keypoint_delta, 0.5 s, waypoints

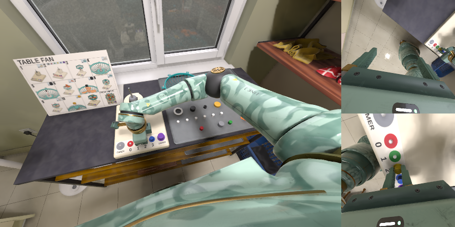R -123 505 208, 0 100 -1, -22 1 98, 18. L -468 169 13, 1 100 0, 82 0 57, 110. Base. Head -18 55. Camera 556, 0 82 58, 100 0 0

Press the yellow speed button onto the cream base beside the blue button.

R498498502504500485498500514 L500500500 B500500500
